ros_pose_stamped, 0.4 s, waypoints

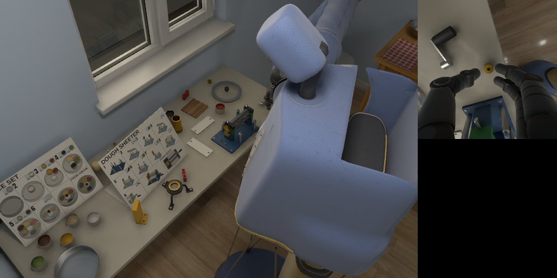R 222 -781 59, 1 0 -100, -70 71 -1, 29, tips 0 -27 177, 15 25 178, -15 25 178. Base. Camera 46 692 1523, 23 -60 -77, -94 -35 0
pose: {position: {x: 0.2220, y: -0.7809, z: 0.0587}, orientation: {x: -0.380, y: 0.925, z: -0.003, w: 0.003}}
gripper: {position: 0.0292}
thumb: {thumb_x: 0.0000, thumb_y: -0.0266, thumb_z: 0.1770}
index: {index_x: 0.0152, index_y: 0.0251, index_z: 0.1783}
middle: {middle_x: -0.0152, middle_y: 0.0251, middle_z: 0.1782}
base: {forward: 0.0000, left: 0.0000, turn_left: 0.000}

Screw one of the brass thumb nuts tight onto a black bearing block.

pose: {position: {x: 0.2210, y: -0.7799, z: 0.0235}, orientation: {x: -0.380, y: 0.925, z: -0.003, w: 0.003}}
thumb: {thumb_x: 0.0000, thumb_y: -0.0268, thumb_z: 0.1772}
index: {index_x: 0.0152, index_y: 0.0254, index_z: 0.1784}
middle: {middle_x: -0.0152, middle_y: 0.0250, middle_z: 0.1784}
base: {forward: 0.0000, left: 0.0001, turn_left: 0.000}
